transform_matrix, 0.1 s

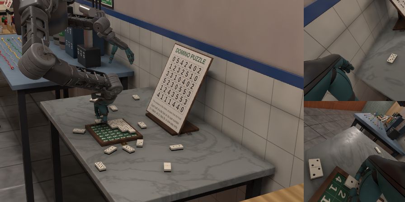R 280 -215 28, 3 -2 -100, -52 85 -3, 11, tips 17 28 107, 18 64 108, 6 45 63, -10 43 56. L 295 352 155, 0 0 -100, -100 0 0, 96, tips 15 12 123, 21 -106 124, 4 -106 125, -13 -107 122. Camera 586 -1941 755, -5 94 -34, 100 6 2
right matrix: -0.853 -0.521 0.032 0.280 -0.522 0.853 -0.021 -0.215 -0.016 -0.035 -0.999 0.028; gripper: 0.011; thumb: 0.017 0.028 0.107; index: 0.018 0.064 0.108; middle: 0.006 0.045 0.063; ring: -0.010 0.043 0.056
left matrix: 0.000 -1.000 0.000 0.295 -1.000 0.000 0.000 0.352 0.000 0.000 -1.000 0.155; gripper: 0.096; thumb: 0.015 0.012 0.123; index: 0.021 -0.106 0.124; middle: 0.004 -0.106 0.125; ring: -0.013 -0.107 0.122

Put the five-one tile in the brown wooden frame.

right matrix: -0.853 -0.520 0.033 0.281 -0.521 0.853 -0.021 -0.214 -0.017 -0.035 -0.999 0.022; gripper: 0.000; thumb: 0.017 0.033 0.104; index: 0.019 0.056 0.106
left matrix: -0.001 -1.000 0.000 0.295 -1.000 0.001 0.000 0.352 0.000 0.000 -1.000 0.155
